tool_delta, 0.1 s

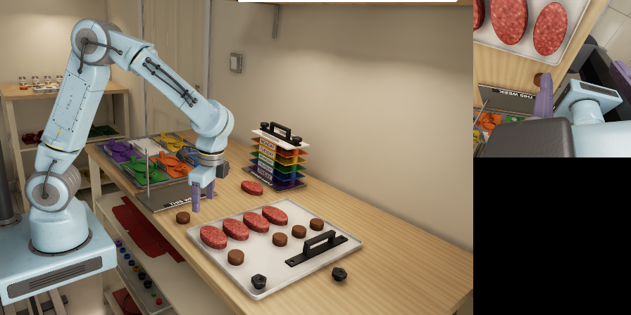R -44 411 800, -1 100 0, -36 0 -93, 65. Base. Camera 546, 2 36 93, 100 -6 0

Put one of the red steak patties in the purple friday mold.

R515488534500500532500 B500500500
